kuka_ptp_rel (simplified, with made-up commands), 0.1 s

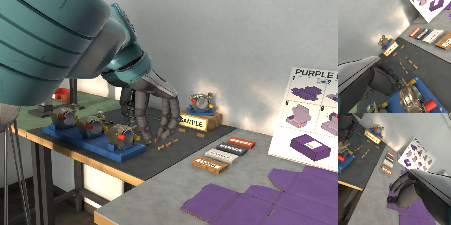R joints 40 53 -66 130 21 -74 63, 396 -179 147, 1 0 -100, 98 18 1, 16, tips 15 31 124, 21 62 125, 4 63 125. L joints 50 21 -79 105 13 -104 103, 432 93 105, 0 0 -100, -87 -50 0, 4, tips 15 -33 124, 16 -59 125, 7 -44 63. Torso joints 400. Base. Camera 181 -684 335, 42 87 -25, 90 -42 6

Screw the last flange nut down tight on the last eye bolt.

R: GRIP(16.6)
L: PTP_REL {A1 0.17, A2 0.63, A3 -0.58, A4 0.47, A5 -0.14, A6 1.24, A7 -1.23}
L: GRIP(0.0)
